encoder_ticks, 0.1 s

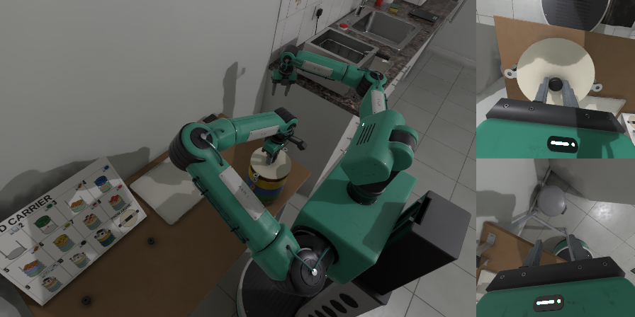R joints 101 66 -97 86 -86 93 -113, 607 -499 180, 1 0 -100, -73 -68 -1, 55. L joints 117 2 -101 111 -68 73 100, 376 -106 202, 1 0 -100, 4 100 0, 27. Torso joints 577. Base. Camera 93 538 1034, 36 -52 -78, -76 -65 8
3195,2798,948,3030,1071,3105,768,55,3381,2076,901,3311,1278,2874,3191,27,577,0,0,2048

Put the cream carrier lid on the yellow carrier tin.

3195,2798,948,3030,1071,3105,768,55,3379,2076,899,3310,1276,2872,3190,0,577,0,0,2048
